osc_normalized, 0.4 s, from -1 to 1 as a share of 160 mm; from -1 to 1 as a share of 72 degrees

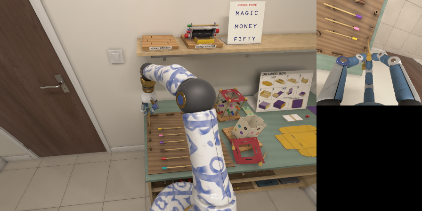R 566 189 1010, -2 4 -100, 16 99 4, 9, tips 0 -15 146, 13 6 146, -7 3 146. Base. Head -2 43. Camera 23 149 1563, 73 -2 -68, -3 -100 0

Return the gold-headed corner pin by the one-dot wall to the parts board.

[0.002, -0.004, -0.061, 0.000, 0.000, 0.000, 1.00, 0.000, 0.000, 0.000, 0.000, 0.000, 0.000, 0.000, 0.000, 0.000, 0.000, 0.000, 0.000, 0.000, 0.000]
